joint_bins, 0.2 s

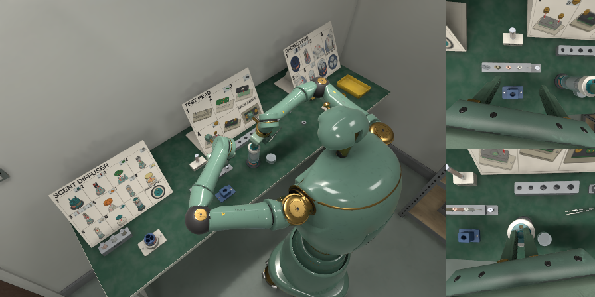R joints 111 6 -93 101 -127 100 51, 459 58 1001, 28 8 -96, 23 -97 -1, 13. L joints 126 65 -106 126 -119 92 23, 469 261 1032, 34 -7 -94, -21 -98 0, 80. Torso joints 276. Base. Camera -150 655 2090, 50 -34 -79, -62 -78 -6

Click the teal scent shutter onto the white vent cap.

128 128 128 128 128 128 128 94 128 128 128 128 128 128 128 185 128 128 128 128
